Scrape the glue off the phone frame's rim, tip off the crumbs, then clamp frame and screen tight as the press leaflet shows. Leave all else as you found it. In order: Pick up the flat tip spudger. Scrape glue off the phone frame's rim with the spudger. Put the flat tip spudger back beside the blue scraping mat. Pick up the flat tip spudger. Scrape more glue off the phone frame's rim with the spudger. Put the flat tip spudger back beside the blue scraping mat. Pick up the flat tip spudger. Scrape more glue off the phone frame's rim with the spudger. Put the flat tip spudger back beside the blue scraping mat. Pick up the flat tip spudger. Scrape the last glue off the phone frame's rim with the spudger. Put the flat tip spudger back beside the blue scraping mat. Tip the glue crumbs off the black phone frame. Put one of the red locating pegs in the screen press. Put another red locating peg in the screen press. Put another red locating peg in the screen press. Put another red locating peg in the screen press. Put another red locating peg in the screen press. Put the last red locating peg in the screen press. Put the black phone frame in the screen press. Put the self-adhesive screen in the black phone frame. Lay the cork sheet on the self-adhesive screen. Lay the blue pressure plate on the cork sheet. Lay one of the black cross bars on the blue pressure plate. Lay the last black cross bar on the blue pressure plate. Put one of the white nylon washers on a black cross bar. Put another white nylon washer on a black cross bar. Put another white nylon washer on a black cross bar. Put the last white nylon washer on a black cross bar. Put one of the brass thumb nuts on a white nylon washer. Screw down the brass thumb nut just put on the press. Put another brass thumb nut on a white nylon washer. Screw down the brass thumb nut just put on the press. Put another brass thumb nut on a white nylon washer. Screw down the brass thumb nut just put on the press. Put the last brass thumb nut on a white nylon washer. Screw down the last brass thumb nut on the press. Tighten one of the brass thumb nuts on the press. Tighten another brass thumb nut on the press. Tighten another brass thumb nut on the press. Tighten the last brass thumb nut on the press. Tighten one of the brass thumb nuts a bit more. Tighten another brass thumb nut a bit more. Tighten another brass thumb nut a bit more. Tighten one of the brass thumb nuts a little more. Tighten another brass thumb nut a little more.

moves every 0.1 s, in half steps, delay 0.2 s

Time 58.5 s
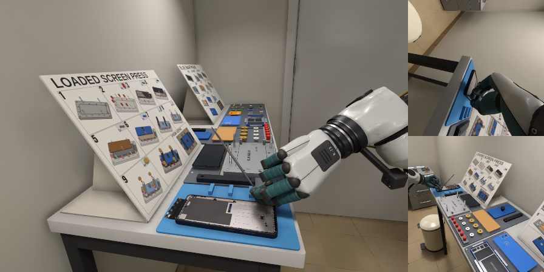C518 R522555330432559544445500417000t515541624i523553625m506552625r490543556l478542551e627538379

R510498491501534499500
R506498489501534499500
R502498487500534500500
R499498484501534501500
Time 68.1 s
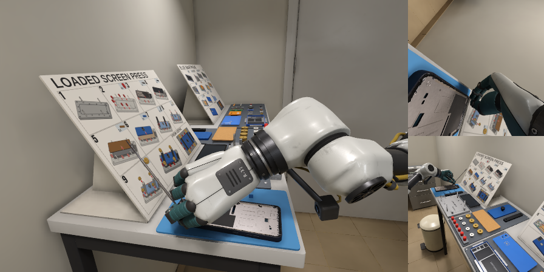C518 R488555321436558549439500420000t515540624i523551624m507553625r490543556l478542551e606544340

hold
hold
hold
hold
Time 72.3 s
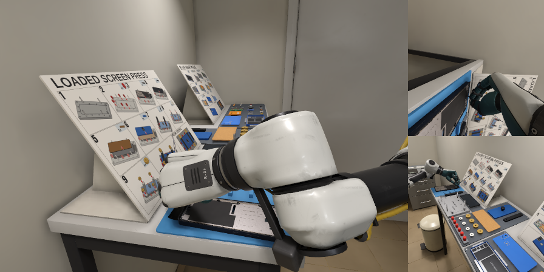C518 R487555332483559579402500478000t515541624i523551625m507552625r490543556l478542551e595535321

R498496480
R499496484499494501500
R499498487501486501500
R500498489501482501500
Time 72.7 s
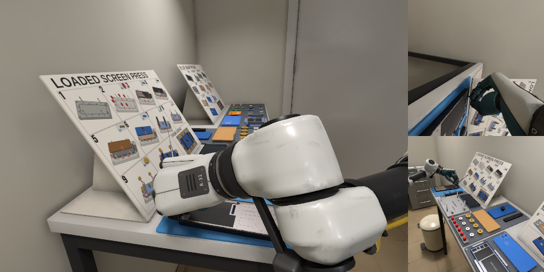C518 R486555328482559579402500478000t515541624i523551625m507552625r490543556l478542551e594533317

R500496489500482500500
R502496490500482500500
R502498490500482500500
R503498492500482500500
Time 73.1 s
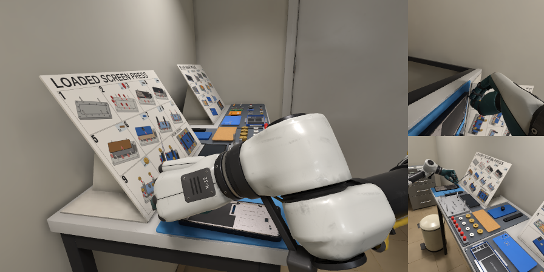C518 R485555326473559576406500466000t515541624i523551625m507552625r490543556l478542551e596535319

R502496493500482500500
R502498493500480500500
R505498493500480500500i499495498m499492495
R506498495500480500500
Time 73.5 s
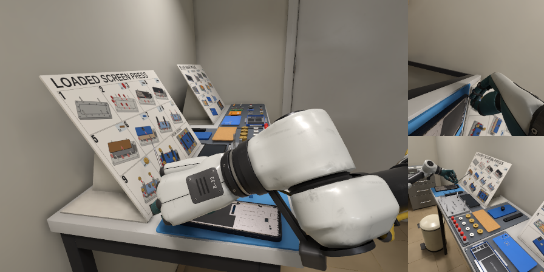C518 R485555324463559572411500454000t515541624i523551625m507553625r490543556l478542551e598538322

R506498495500480500500
R509498495500476500500
R514498495499470501500
R517498495499466501500
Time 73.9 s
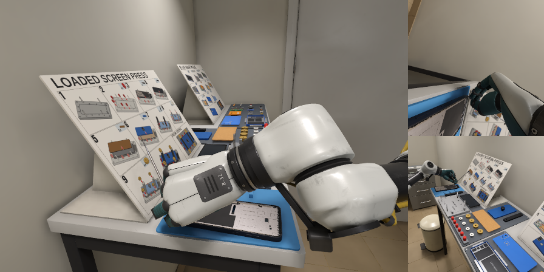C518 R485555323453559566419500441000t514541624i523551625m507552625r490543556l478542551e600540327

R517498498500468500500
R516498496500474500500
R517498495499478499500
R517498495499482499500
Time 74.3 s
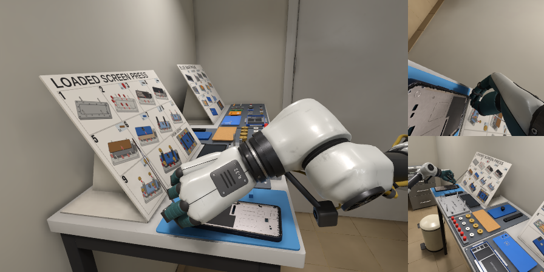C518 R487555321439558553434500425000t515541624i523551625m507552625r490543556l478542551e604543336

R516498496500484500500
R511498498t505515495m498492496
R507498499500496500500
hold
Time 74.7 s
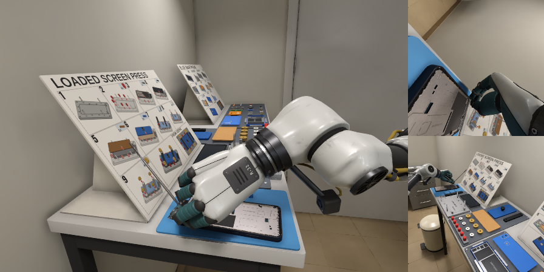C518 R490555320433559545444500417000t515541624i523551625m507552625r490543556l478542551e607544343

hold
Rm500493496
hold
hold
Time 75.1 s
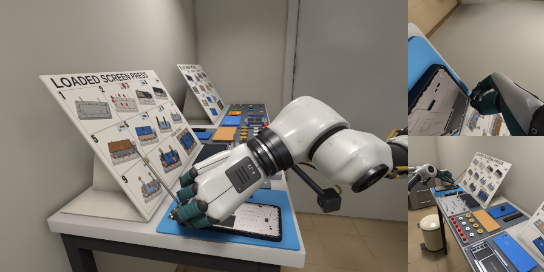C518 R490555320432559544445500416000t515541624i523551625m505553625r490543556l478542551e607544344

R513498496500500500500
R524498494500498500500
R533498491
R536498492
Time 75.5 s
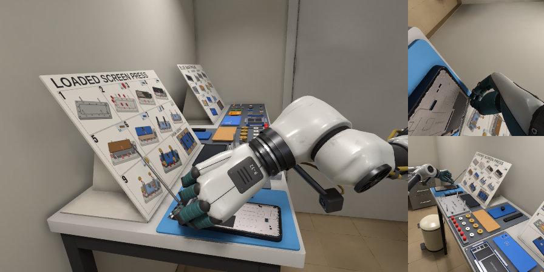C518 R491555320432559544446500416000t515541624i523551625m506553625r490543556l478542551e608544344

R536498489
R537498487
R537498487
R539500489500500500500
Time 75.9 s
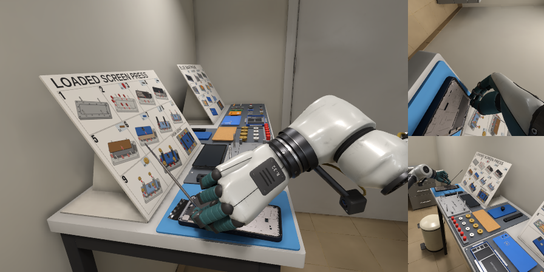C518 R498555318431558543446500416000t515541624i523552625m506553625r490543556l478542551e612547346

R539498489500496500500
R543498488500494500500
R543498488500494500500
R543498488499494499500
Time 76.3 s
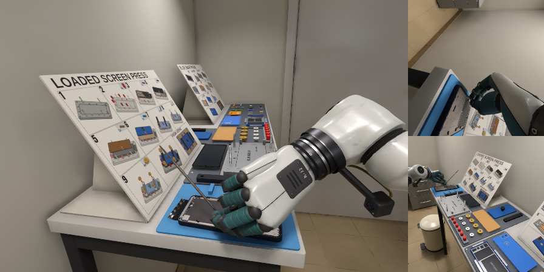C518 R505555315430558542448500414000t515541624i523552625m506553625r490543556l478542551e617549348

R543498488499492499500
R539498489500492500500
R526498493
hold
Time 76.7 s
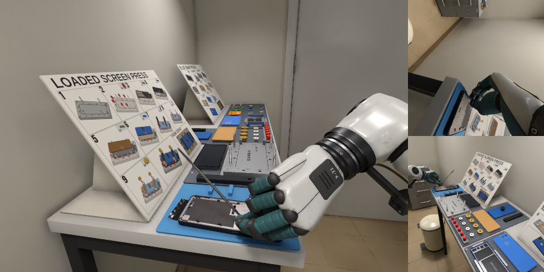C518 R514555313428559538453499412000t515541624i523552625m506553625r490543556l478542551e623551351

hold
hold
hold
hold
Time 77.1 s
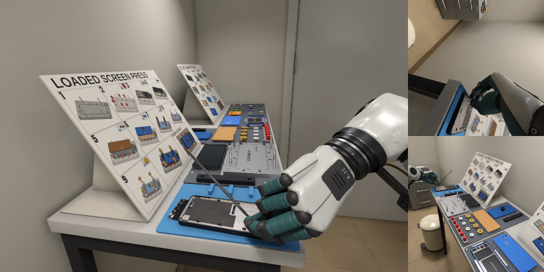C518 R516555312428559537454499411000t515541624i523552625m506553625r490543556l478542551e625552352

hold
R509498498500492500500
R517498495500482500500
R521498494500476500500
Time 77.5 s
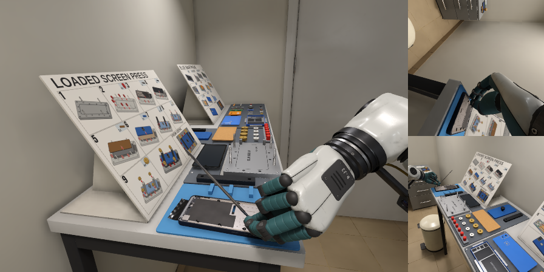C518 R516555312428559536455499411000t515541624i523552625m506553625r490543556l478542551e625552352

R520498495500476500500
R516498496500478500500
R511498498500480500500
R509498498500480500500
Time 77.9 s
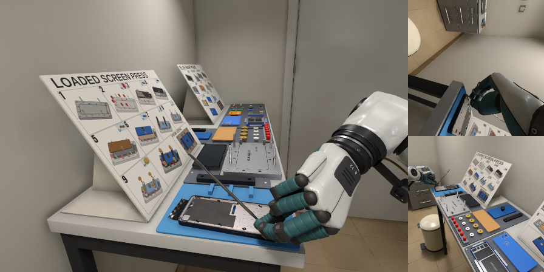C518 R519555310423559524470500405000t515541624i523552625m506553625r490543556l478542551e626549361

R510498499500480500500
R510500499500480500500
R508498500500482500500
R507498502500482497500
